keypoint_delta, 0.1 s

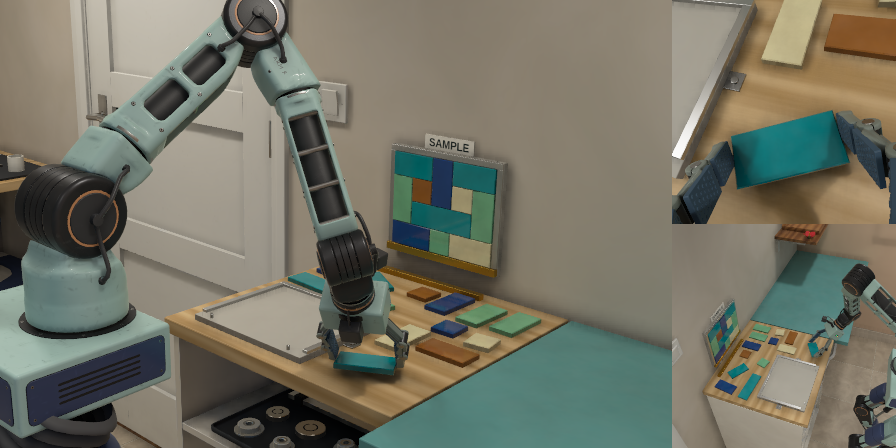R 59 607 1338, 14 78 61, 97 0 -23, 98. Base. Camera 640, 0 28 96, 100 -2 0

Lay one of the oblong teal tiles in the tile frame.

R493475520519500501497500494 B500500500
